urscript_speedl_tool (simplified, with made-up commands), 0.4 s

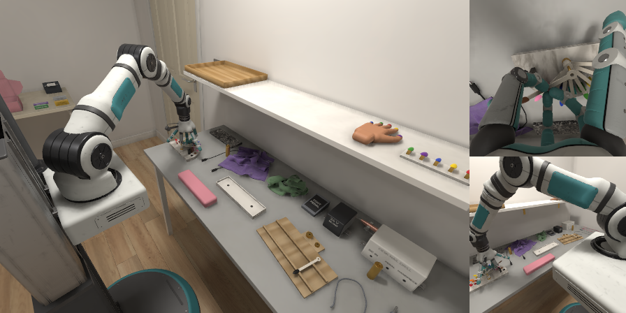R -241 673 1092, 3 100 -1, 40 0 92, 6, tips 0 -11 133, 108 -35 134, 7 8 133, -7 9 133, -103 -34 138. Base. Camera 745, 2 57 82, 100 -4 0

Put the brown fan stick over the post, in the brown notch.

speedl(in_tool([-0.001, 0.003, 0.012, 0.00, 0.00, 0.00]), a=5)
rq_move(255)
set_thumb([0.000, 0.000, 0.000])
set_index([-0.003, 0.000, 0.002])
set_middle([0.000, 0.000, 0.000])
set_ring([0.001, -0.003, -0.003])
set_little([0.000, 0.000, 0.000])
set_base([0.000, 0.000, 0.000])
